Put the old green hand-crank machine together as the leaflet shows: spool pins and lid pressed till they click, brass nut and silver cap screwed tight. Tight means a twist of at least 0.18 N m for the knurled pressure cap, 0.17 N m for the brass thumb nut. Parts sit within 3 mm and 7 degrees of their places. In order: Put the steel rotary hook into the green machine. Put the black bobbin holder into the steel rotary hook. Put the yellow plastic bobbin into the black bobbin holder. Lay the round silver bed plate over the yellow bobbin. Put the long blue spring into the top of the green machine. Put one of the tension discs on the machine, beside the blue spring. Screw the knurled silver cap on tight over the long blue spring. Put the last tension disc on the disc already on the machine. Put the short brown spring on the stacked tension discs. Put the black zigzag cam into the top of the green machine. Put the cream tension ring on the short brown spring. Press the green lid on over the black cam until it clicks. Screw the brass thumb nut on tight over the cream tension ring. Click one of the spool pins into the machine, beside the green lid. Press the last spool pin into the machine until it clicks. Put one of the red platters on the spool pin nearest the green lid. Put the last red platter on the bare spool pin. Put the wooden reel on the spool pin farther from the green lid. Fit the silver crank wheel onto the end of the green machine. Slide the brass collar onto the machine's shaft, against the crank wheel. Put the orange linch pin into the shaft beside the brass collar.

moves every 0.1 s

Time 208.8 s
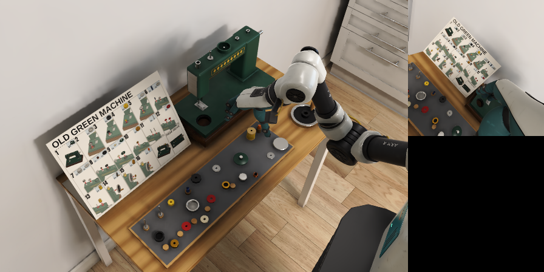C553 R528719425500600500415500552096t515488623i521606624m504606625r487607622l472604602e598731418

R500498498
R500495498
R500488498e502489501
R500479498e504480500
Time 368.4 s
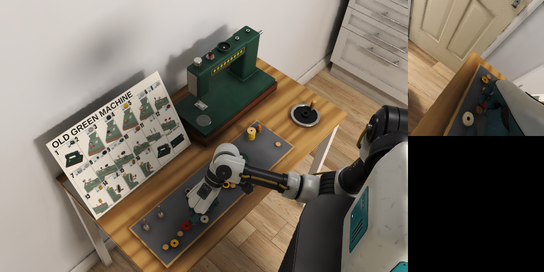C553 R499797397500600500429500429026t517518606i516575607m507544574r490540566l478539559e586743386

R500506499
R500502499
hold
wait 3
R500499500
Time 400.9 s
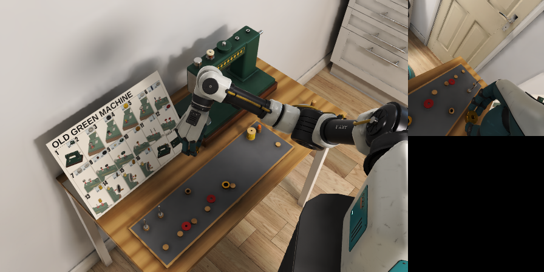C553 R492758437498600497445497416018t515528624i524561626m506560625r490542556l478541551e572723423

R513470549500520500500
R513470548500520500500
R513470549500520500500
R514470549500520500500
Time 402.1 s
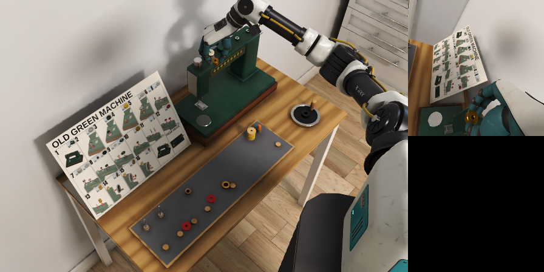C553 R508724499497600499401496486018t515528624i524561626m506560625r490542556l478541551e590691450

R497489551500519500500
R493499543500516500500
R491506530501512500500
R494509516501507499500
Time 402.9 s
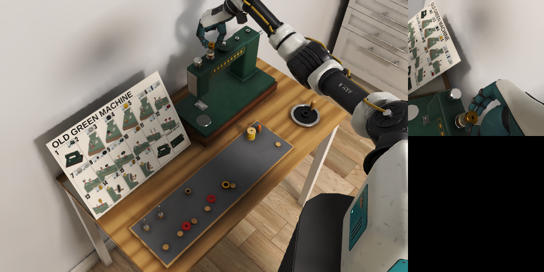C553 R505727517497600500400497509018t515528624i524560625m506560625r490543556l478542551e567686447

R501498497501500500500
hold
hold
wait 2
R502497497
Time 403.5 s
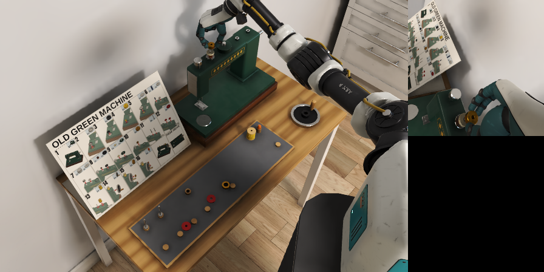C553 R505727517497600500400497509018t515528624i524560625m506560625r490543556l478542551e568687447

R502497496
hold
hold
hold
R501500497
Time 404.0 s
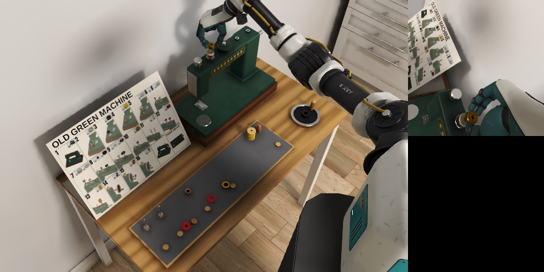C553 R505727517497600500400497509018t515528624i524560625m506560625r490543556l478542551e568687447

R500503497501500500500
R500507497502500500500
R500508497502500500500
R500507497
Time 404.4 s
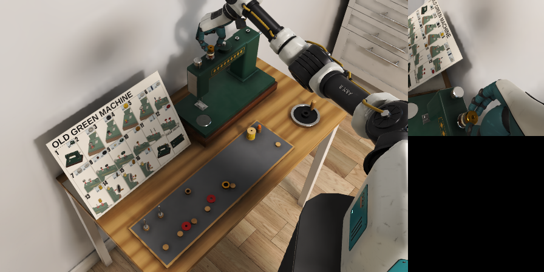C553 R504730517497600502400497509018t515528624i524560625m506560625r490543556l478542551e569689447

R501503497501502500500
R501500498501511500500
R502499498500522500500
R502499499500528500500
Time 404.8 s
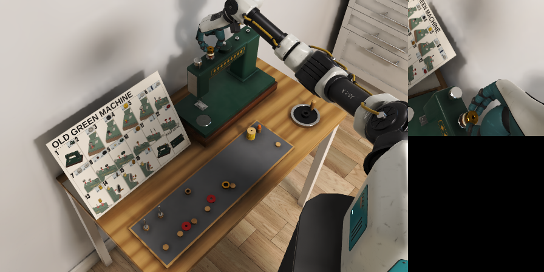C553 R504731517498600503404497528018t514528624i524560625m506561625r490543556l478542551e574694446

R501499499500529500500
R501499499500529500500
R501499499500528500500t503509498m500495498
R501499499501518500500
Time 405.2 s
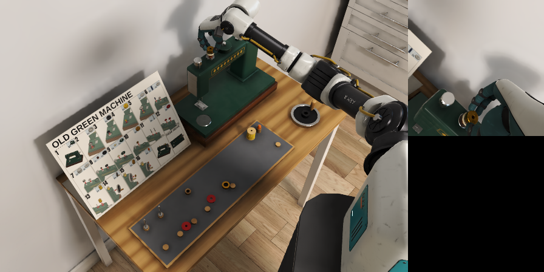C553 R504731517499600504419497559018t514528624i524560625m506561625r490543556l478542551e579700444

hold
hold
R501498498500500500500
hold
hold
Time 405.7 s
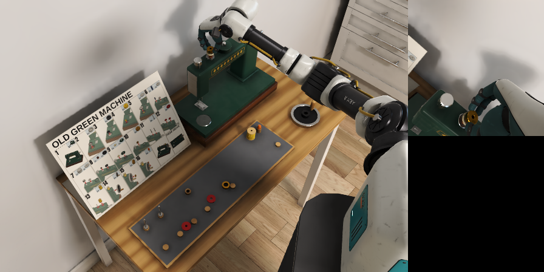C553 R504731517499600504423497564018t515528624i524561625m506560625r490543556l478542551e579701444

R503499497498500500500t501504499i500498499m500498499
R505499496496500499500t499500500i500499500m500499500
R508499494496500499500t500497500i500502500m500502500
R510500493t500495500i499503499m500503499
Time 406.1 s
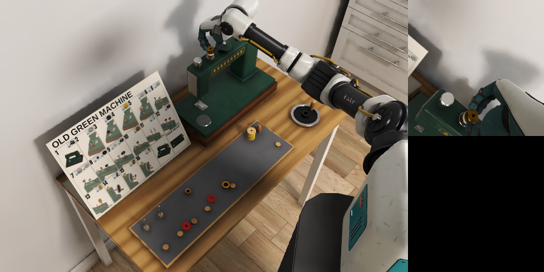C553 R505731517500600501423499564022t515528624i524564626m506564626r490543556l478542551e580700444

R513501499t500495500i499505499m500506499r500499502l500499501
R515500506i499503499r500498506l501498505
R519500506t500499500m500502499r500499504l500499503
R520499500i498495499m500501500r500499503l501499505
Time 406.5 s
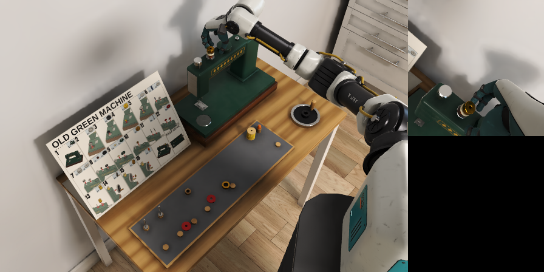C553 R509731518500600500423500564035t515523624i525576626m506570625r490541559l478540554e585698446

R518499490i498492499m500499500r500499505l501499504
R512498482i499490499m500499500
R500498478i500491499r500500504l500499502
R490497479i501494499
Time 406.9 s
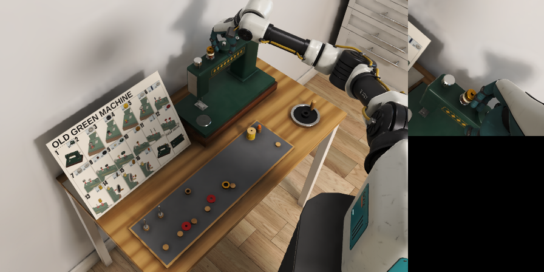C553 R515732515500600500424500564032t515523624i522569625m506570625r490540565l479539558e597694448

R486499481i501499500l500500501
R486499484i501502500
R483500489i501503501
R480501498i500503501m501506502
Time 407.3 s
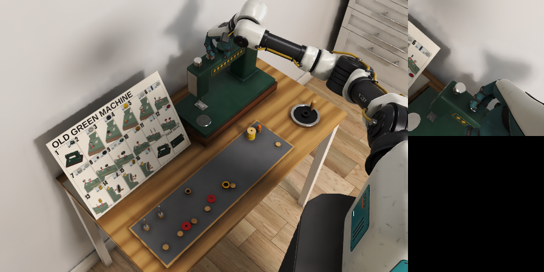C553 R510731508500600501424500564028t515523624i524568625m506564623r490540566l478539560e593698447

R482501508m501508503
R488502514i500501500m501511504
R500502518m501515505
R510502521m501520507
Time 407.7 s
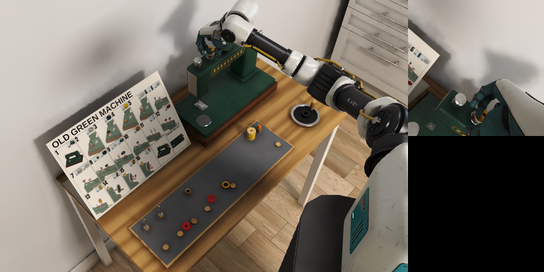C553 R504731510499600500423500563025t515523624i524570625m507557620r490540566l478539560e582701444

R516503524m501523507
R521504527m500523507
R523506518m498510502
R523500504m498495499
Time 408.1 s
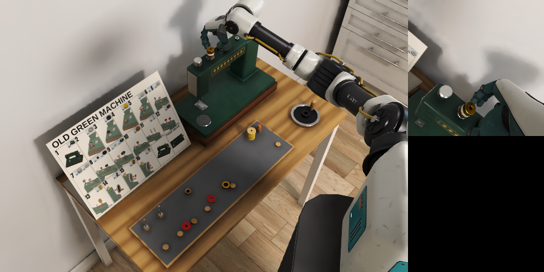C553 R508732518500600500423500564040t515523624i525575626m508581628r490540566l478539560e584698446

R518496488i499494499m499489498
R510493478m499489498
R499496477i500499500
R490498480
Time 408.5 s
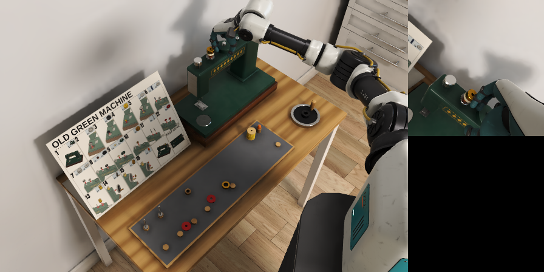C553 R515732514500600500423500564032t515523624i523568625m506571626r490540566l478539560e597694448

R487500485t500501500
R486500486i500502500
R483501490i500501500
R480501498m501506502
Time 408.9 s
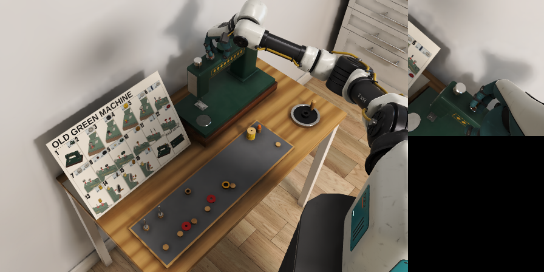C553 R510731508500600501424499564028t515524624i524570625m506564623r490540566l478539560e593698446

R483502508m501508502
R489502515m501511503
R500502518m501514504
R509501521m501519506
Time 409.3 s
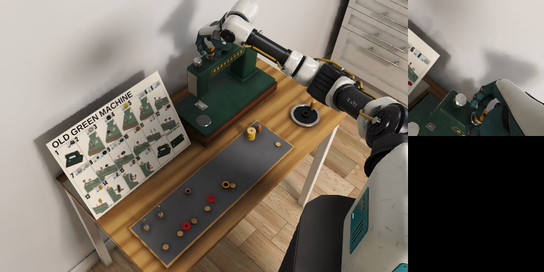C553 R503731510499600500423499563026t515524624i524570625m507561621r490540566l478539560e582701444

R509503521m501519506
R503504516m499510503
R497499505m498499500
Rm498492498
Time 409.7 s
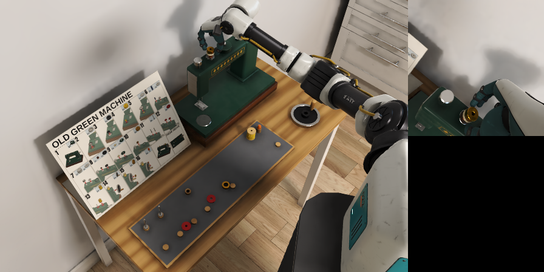C553 R506733518500600499423500564036t515524624i524570625m507579627r490540566l478539560e578700444

R499495495m499491498
Rm500494499
hold
hold
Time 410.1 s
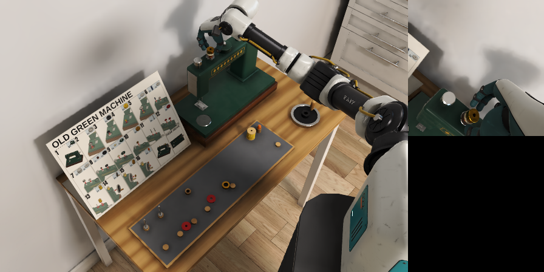C553 R505732517500600500423500564031t515524624i524570625m506570625r490540566l478539560e578700444

R501499500
R500499500
R500499500
hold
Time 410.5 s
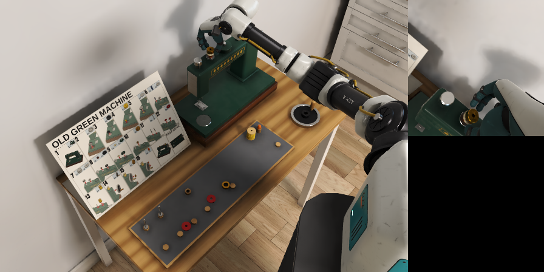C553 R505732517500600500423500564031t515524624i524570625m506570625r490540566l478539560e577700444

hold
R502498498
R505498496
R509498494
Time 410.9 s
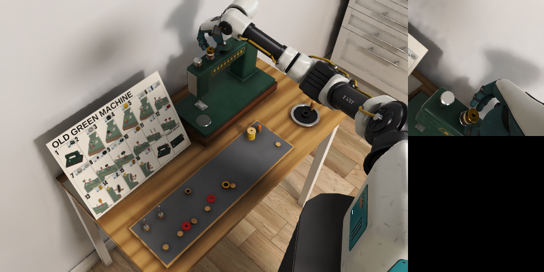C553 R505732517500600500423500564031t515524624i524570625m506570625r490540566l478539560e578700444

R512498499
R513498507
R517498507
R520498501i499495500
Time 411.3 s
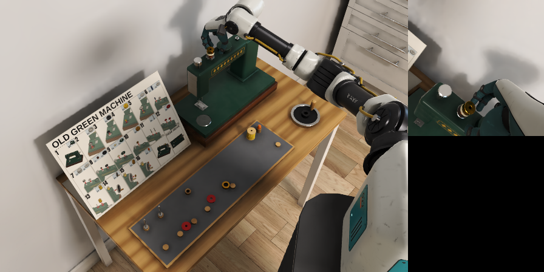C553 R510732519500600500423500564033t515524624i524574626m506570625r490540566l478539560e584698446

R517498490i499494499
R512498482i499492499
R501498479i500491499
R491498479i501494499
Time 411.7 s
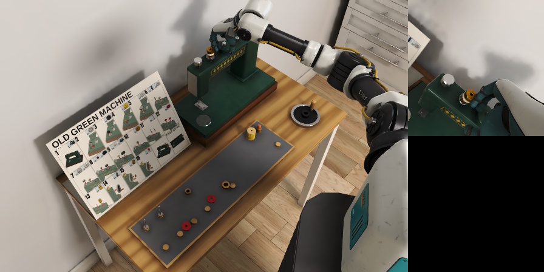C553 R515733515500600501424500564030t515524624i522568625m506570625r490540566l478539560e596695448

R485498480
R485500483i501502500
R481501488i501504501
R479502497i500504501m501507502
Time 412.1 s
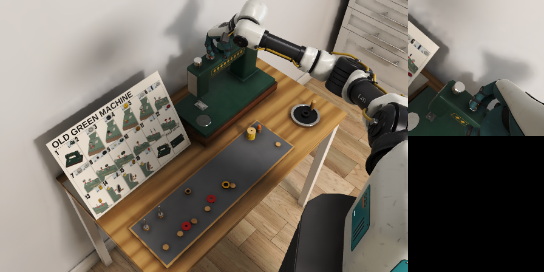C553 R510732509500600501424499565025t515524624i524567625m505562623r490540566l478539560e593699446

R481502508m502510503
R487503515m502514505
R499503519m501518506
R510503521m501522508
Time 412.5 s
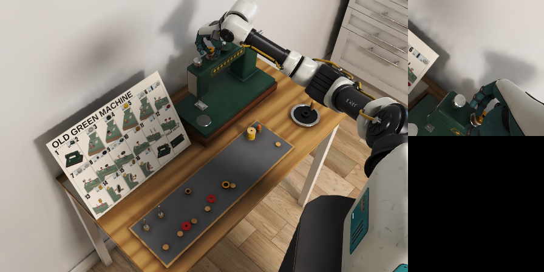C553 R503731511499600500423499563026t515524624i524569625m507561621r490540566l478539560e581701444

R518505523m501521507
R517502518m499507502
R518497508m499495499
R519495497m498490497
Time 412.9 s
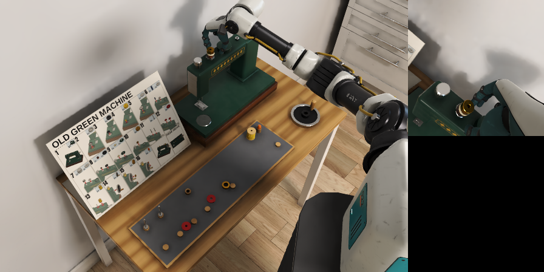C553 R510733520500600500423500564036t515524624i524571626m507579628r490540566l478539560e584698446

R516495487m499491497
R510497481
R500498480i500498499m500498500
R490499481i501498499
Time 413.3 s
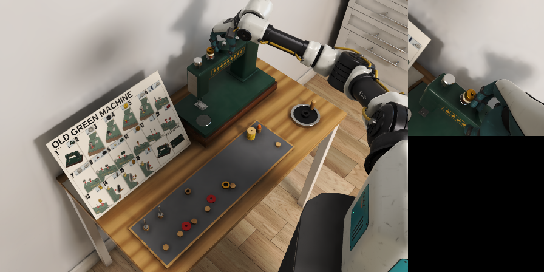C553 R515733515500600501424500564031t515524624i522570625m506571625r490540566l478539560e596695448

R485499482
R484500483i502504501
R481501488i502504501
R478502496i501502501m501508502
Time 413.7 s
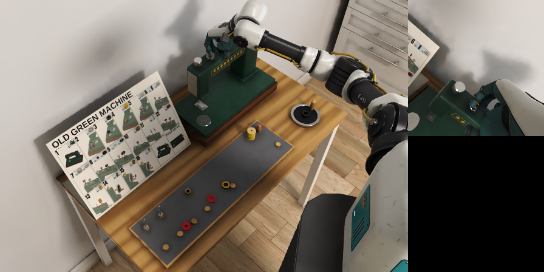C553 R510732509500600501424499565027t515524624i524569625m505562623r490540566l478539560e593699446

R477502500i500501500m502510503
R480502502i499500500m501514504
R487502513m501514504
R495499521m500502501
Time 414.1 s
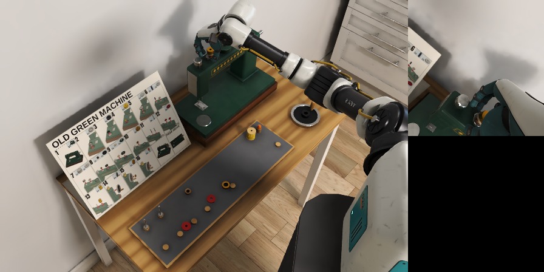C553 R502733511500600500423500564033t515524624i524570625m507574626r490540566l478539560e580703443

R505497520m499497500
R511497513m499495499
R510497506
hold
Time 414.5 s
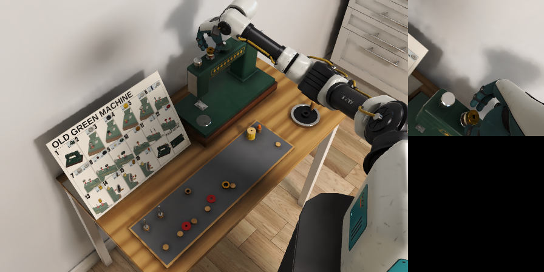C553 R505733517500600500423500564031t515524624i524570625m506570625r490540566l478539560e577700444

hold
hold
hold
hold
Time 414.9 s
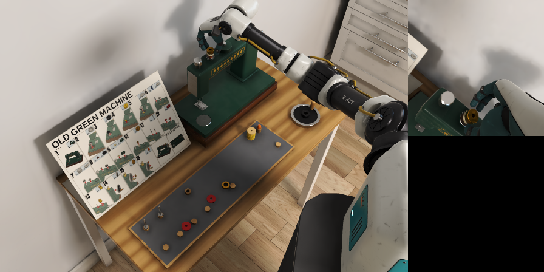C553 R505733517500600500423500564031t515524624i524570625m506570625r490540566l478539560e577700444

R501498497
R501497497
hold
hold
hold
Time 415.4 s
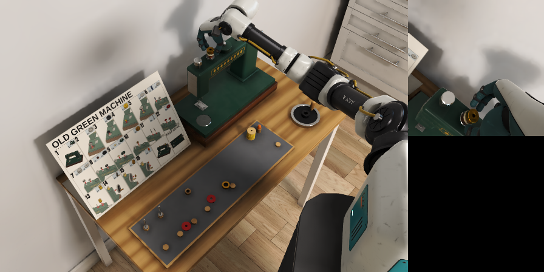C553 R505733517500600500423500564031t515524624i524570625m506570625r490540566l478539560e577700444

R500498498500484500500
R500498498500469500500
R501497498500466500500
R501498498500470500500
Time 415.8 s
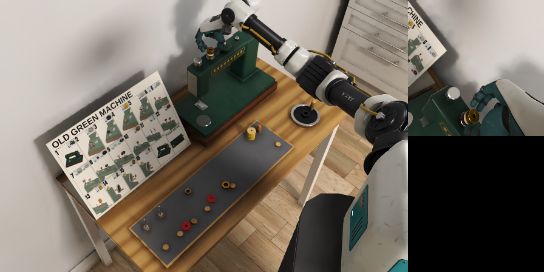C553 R505733517500600500409501542031t515524624i524570625m506570625r490540566l478539560e574695445

R501498498500474500500
R500498497500479501500
R500497496501488501500
R502497496501496500500
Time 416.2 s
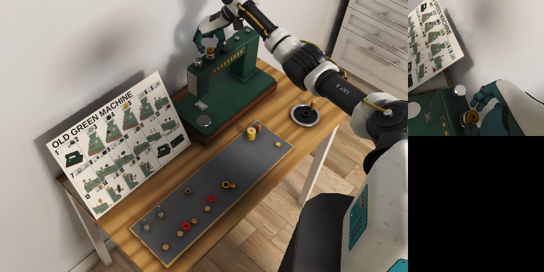C553 R504733517500600500400500509031t515524624i524570625m506570625r490540566l478539560e564687446

R503497497
hold
hold
hold
hold
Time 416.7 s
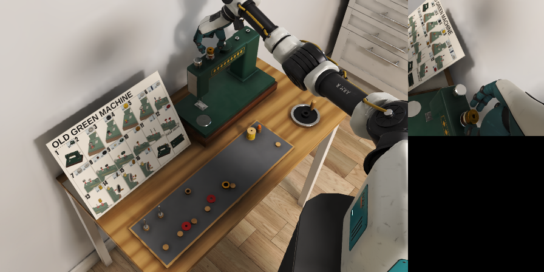C553 R504733517500600500400500509031t515524624i524570625m506570625r490540566l478539560e564686446

hold
R503497496
hold
hold
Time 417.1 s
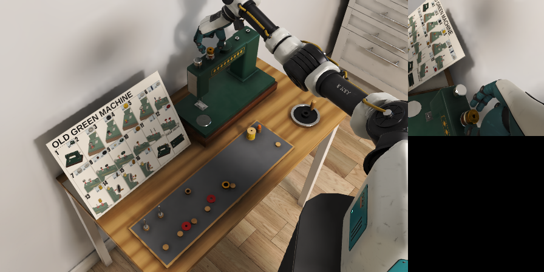C553 R505732517500600500400500509031t515524624i524570625m506570625r490540566l478539560e565687446

hold
R501498496t500504500i500496500m500495500
R501499496500501500500
Rt500504500i500496500m500495500
Rt500504500i500495500m500495500
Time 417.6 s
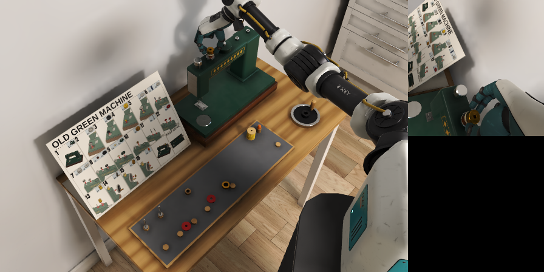C553 R504733517500600500400500510023t515527624i524566625m506565625r490540566l478539560e566688446

Rt500499500m500495500
R502498498500502500500i500495500m501500500
R502498498500512500500i500495500m500500499
R503498498501522500500t500501500i500499500m500498499
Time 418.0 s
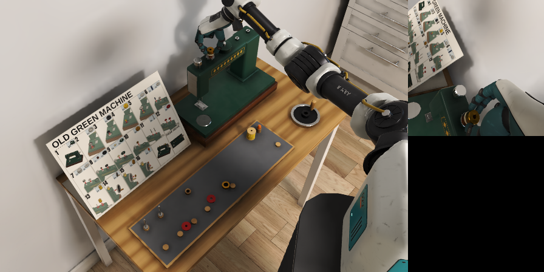C553 R504733517500600500401500516021t515526624i524561626m507564626r490540566l478539560e568690446

R503498497501527500500t501509498i499497498m500494498r500500499l500500499
R502498497500532500500t501516496i498494497m500491497r500500497l501500497
R501498498500538500500t502519494i498491497m499488496
R501498499500542500500i498490497m499487495r500500497l501501497
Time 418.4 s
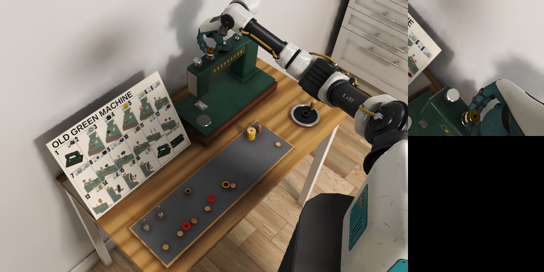C553 R504733516500600500417501556017t515531624i523561625m507564626r490540563l479539557e577699444

R501498499500546500500r500500497
R502498499500548500500t501514495i499491497m500489495r500500497l500500498
R502498499501549500500t501516495i499490497m499488495r500500497l500500498
R502498499501548500500r500500497l500500498
